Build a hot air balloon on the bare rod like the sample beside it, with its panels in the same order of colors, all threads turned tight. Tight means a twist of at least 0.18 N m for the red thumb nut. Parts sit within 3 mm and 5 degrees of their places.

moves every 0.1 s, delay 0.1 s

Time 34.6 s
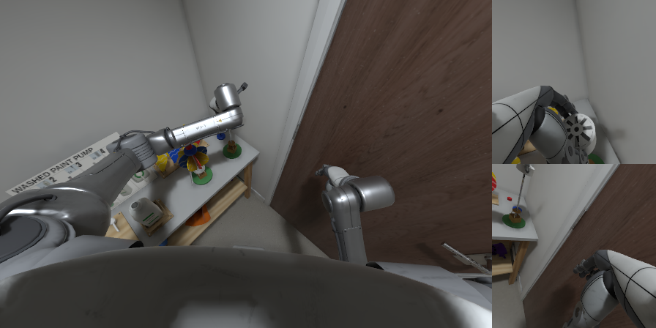C559 R574650314500600500509500600104t509490633i525612635m507613635r489613631e579647217 L480637406524593529577500436058t513486634i526412636m507412635r489453560e417604322 E505557

L499504499t499477496
L500504499t499477496
L500504499t499477497
L500505499t499477497
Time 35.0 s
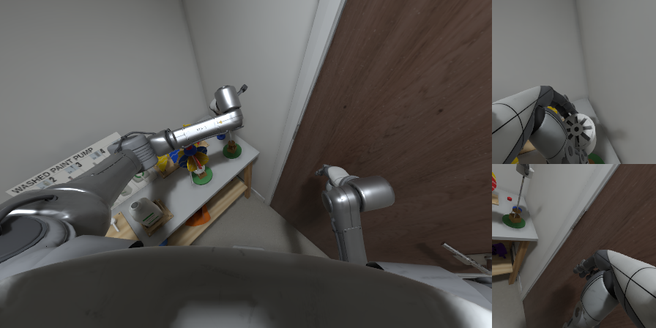C559 R574650314500600500509500600104t509490633i525612635m507613635r489613631e579647217 L480640406524593529577500436058t513486634i526412636m507412635r489453560e418605322 E505557

L500505498t499477496
L500505498t499477496
L500504499t499477496
Lt499477496
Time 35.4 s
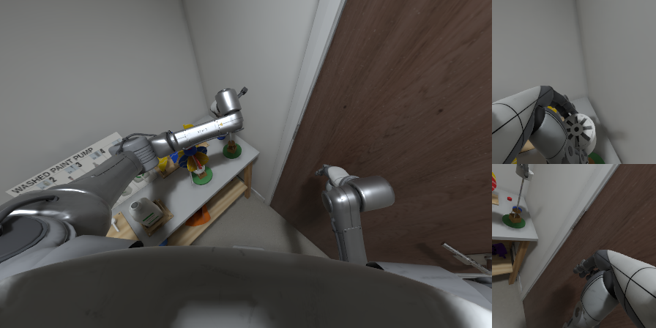C559 R574650314500600500509500600104t509490633i525612635m507613635r489613631e579647217 L480642406524593529577500436058t513486634i526412636m507412635r489453560e418606321 E505557

L500500499t498477496
Lt498477496
Lt498477496
Lt498477496
Lt498477496
Lt498477496
Lt498477496
Lt498477496
Lt498477496
Lt498477496
Lt498477496
L500504499t498477496
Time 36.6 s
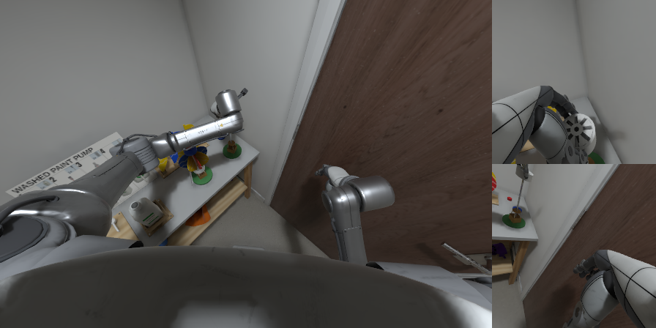C559 R574650314500600500509500600104t509490633i525612635m507613635r489613631e579647217 L480643406524593529577500436058t513486634i526412636m507412635r489453560e418606321 E505557

L500514499t498477496
L500527498t498477496e503508495
L500538498t498477496e505511493
L500545499t498477496e508514492
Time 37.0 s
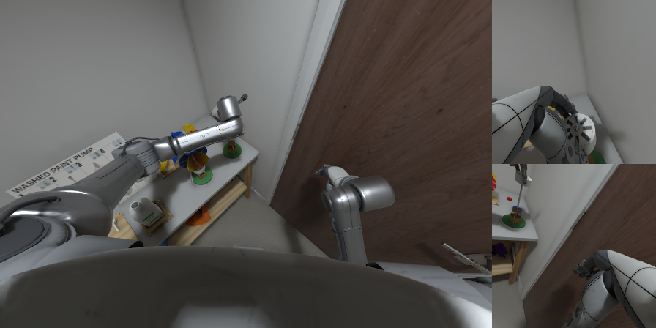C559 R574650314500600500509500600104t509490633i525612635m507613635r489613631e579647217 L480651406524593529577500436058t513486634i526412636m507412635r489453560e419608320 E505557

L500548499t498477496e510515491
L500549499t498477496e512515491
L500548499t498477496e514515491
L500543498t498477496e515513492
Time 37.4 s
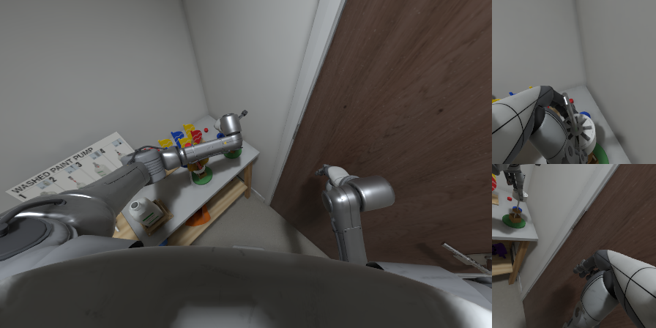C559 R574650314500600500509500600104t509490633i525612635m507613635r489613631e579647217 L480671406524593529577500436058t513487634i526412636m507412635r489453560e422614316 E505557

L500536498t498477496e513510494
L500525499t498477496e511506496
L499518499t498477496
L499510499t498477496
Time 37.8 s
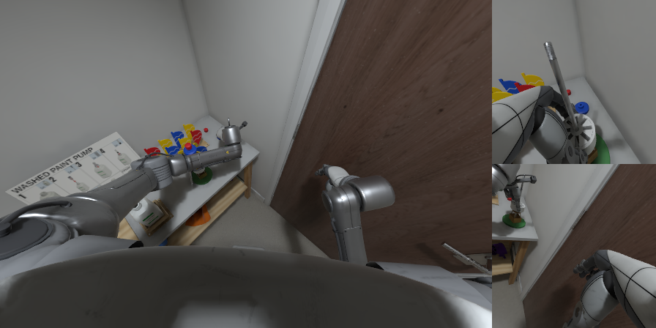C559 R574650314500600500509500600104t509490633i525612635m507613635r489613631e579647217 L480684406524593529577500436058t513486634i526412636m507412635r489453560e427618313 E505557

Lt498477496
Lt497477496
Lt497477496
Lt497477496
Lt498488499i500506500m500506499
Lt500499500i500501500m500501500
L500497498t500501500i500499500m500499500
L499496498
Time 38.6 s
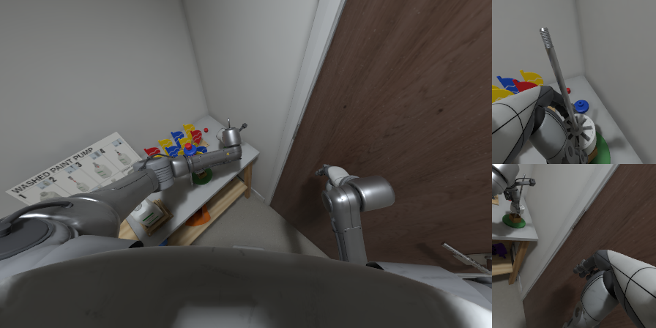C559 R574650314500600500509500600104t509490633i525612635m507613635r489613631e579647217 L480687406524593529577500436059t512487634i526412636m507412635r489453560e428619313 E505557

L498492497t500501500i500499500m500499500
L496487495i500499500m500499500
L495478492t499505500i500495500m500495500
L493471490t499506500i500493500m500493500r500502505
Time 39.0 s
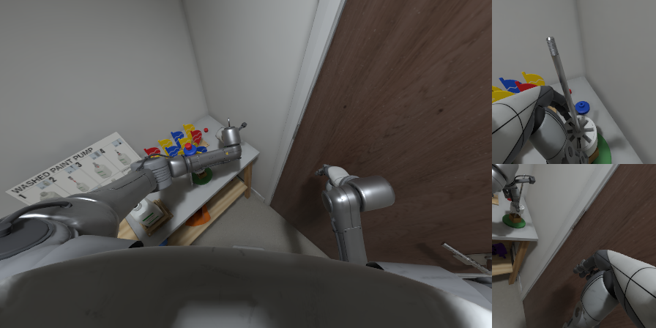C559 R574650314500600500509500600104t509490633i525612635m507613635r489613631e579647217 L480685406524593529577500436062t512489634i526410636m507411636r489453560e426619312 E505557

L489463488499504501500i499495500r500503507e472489501
L486456485497510502500t500502500r500503507e462482503
L481452480495517504500r500501506e452475502
L475452474494523507500e445469499
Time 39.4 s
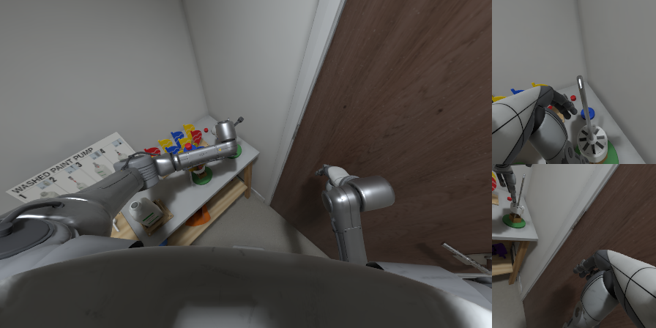C559 R574650314500600500509500600104t509490633i525612635m507613635r489613631e579647217 L476673402524593528575500434074t511494634i526404636m507404636r489456566e414615312 E505557

L470453469493528509500r500500503e441461496
L468453467493531511500e441454494
L468452466494532512500e443448491
L469452465495533512500e447444488
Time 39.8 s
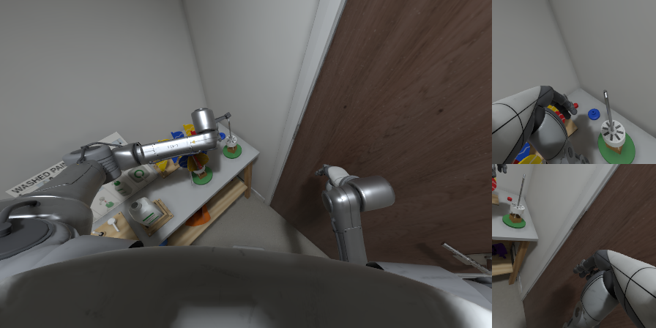C559 R574650314500600500509500600104t509490633i525612635m507613635r489613631e579647217 L464651389519597511544501410075t511494634i525404636m507404636r489457571e391601311 E505557

L470452466496531511500
L471453467497527510500
L475459471498521508500
L482469478499514506500
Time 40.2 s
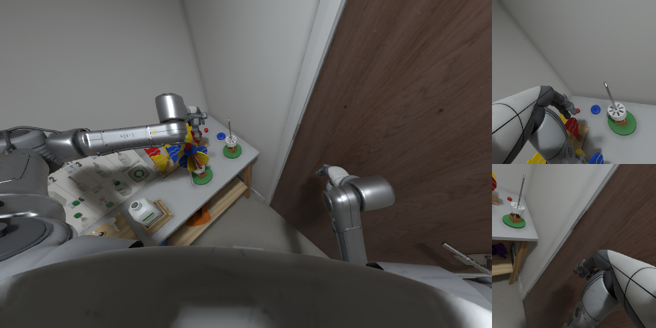C559 R574649314500600500509500600104t509490633i525612635m507613635r489613631e579647217 L451633375506600502504501400075t511494634i525404636m507404636r489457571e371579304 E505557

L489481487499507503500
L496491494499503501500
hold
hold
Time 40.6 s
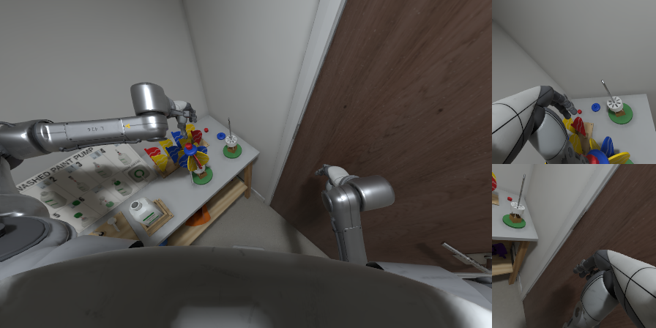C559 R574649314500600500509500600104t509490633i525612635m507613635r489613631e579647218 L445624370500600501490501400075t511494634i525404636m507404636r489457571e365569300 E505557

hold
B500502496
B500509484
B500519466
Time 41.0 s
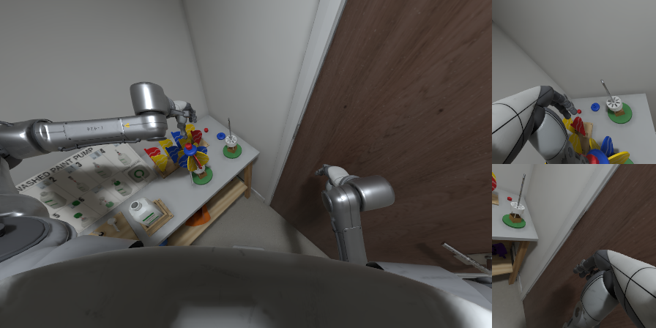C559 R574650314500600500509500600104t509490633i525612635m507613635r489613631e579647217 L445624369500600500490500401075t511494634i525404636m507404636r489457571e365569300 E505557

L499500500 B501529450
B502536438
B502540431
B502541429
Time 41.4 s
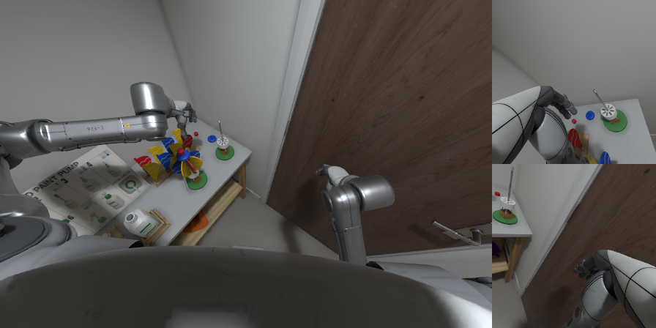C559 R574650314500600500509500600104t509490633i525612635m507613635r489613631e579647218 L445624370500600500490500400075t511494634i525404636m507404636r489457571e364569300 E505557

B502538432
B502533441
B501525455
B500515473
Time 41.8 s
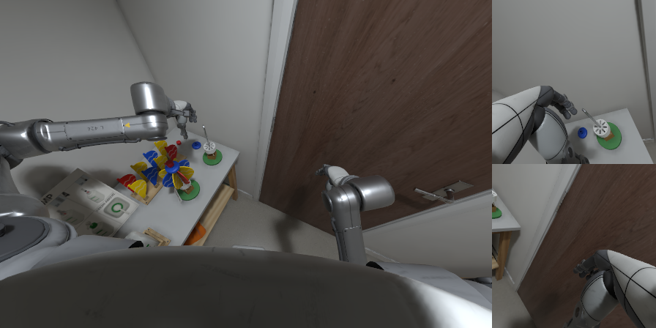C559 R575649314500600500509500600104t509490633i525612635m507613635r489613631e580647217 L446624370501600500490500401075t511494634i525404636m507404636r489457571e366569300 E505557

hold
hold
hold
hold
